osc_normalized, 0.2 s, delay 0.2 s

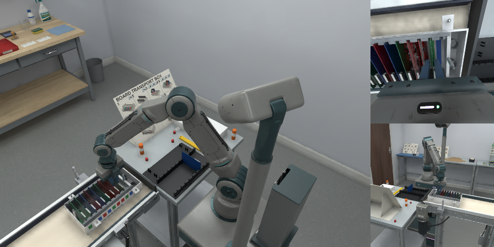R 481 276 126, 0 0 -100, 1 -100 0, 12. Base. Camera -246 622 1090, 51 -57 -65, -75 -67 -1

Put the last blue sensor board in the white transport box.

[-0.004, -0.003, 0.118, 0.000, 0.000, 0.000, 0.79, 0.000, 0.000, 0.000]
